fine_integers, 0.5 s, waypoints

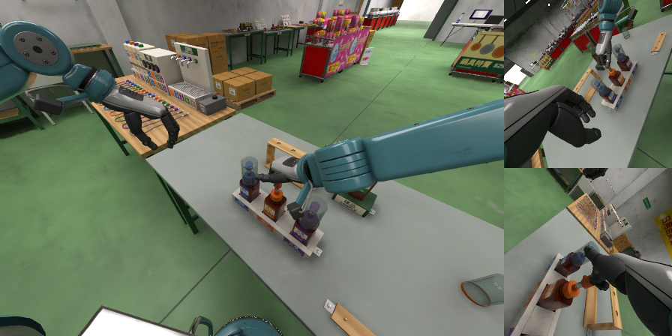R 453 -7 985, 16 -7 -99, 72 69 6, 0, tips 64 96 79, 22 52 75, 5 52 78. L 444 310 1093, 0 0 -100, -57 82 0, 22, tips 15 -28 124, 24 -65 125, 6 -65 126. Base. Head 12 45. Camera 157 17 1343, 70 15 -70, 21 -98 0
45332,-650,98533,11698,27280,-63,0,6385,9607,7929,2238,5171,7458,493,5210,7832,44365,30957,109274,9398,-29962,15,2168,1537,-2841,12442,2400,-6497,12528,648,-6520,12559,0,0,0,2102,7784

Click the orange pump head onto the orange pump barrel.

45158,-874,98103,11618,27049,-25,0,5566,9945,7785,2238,5125,7148,493,5108,7393,44400,30945,109290,9397,-29962,10,2198,1550,-2823,12445,2406,-6516,12533,646,-6539,12567,2,0,0,2102,7784
